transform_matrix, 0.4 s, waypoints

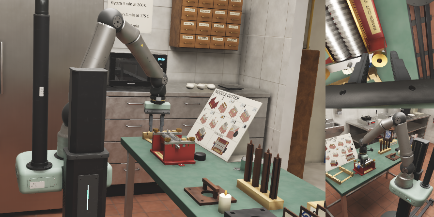R 169 -381 962, 0 -1 -100, 25 97 -1, 35. Camera -1562 329 1407, 90 -38 -18, -38 -92 7
matrix: -0.967 0.254 0.000 0.169 0.254 0.967 -0.005 -0.381 -0.002 -0.005 -1.000 0.962; gripper: 0.035

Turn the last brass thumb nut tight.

matrix: -0.969 0.248 0.001 0.170 0.248 0.969 -0.006 -0.381 -0.002 -0.005 -1.000 0.962; gripper: 0.000
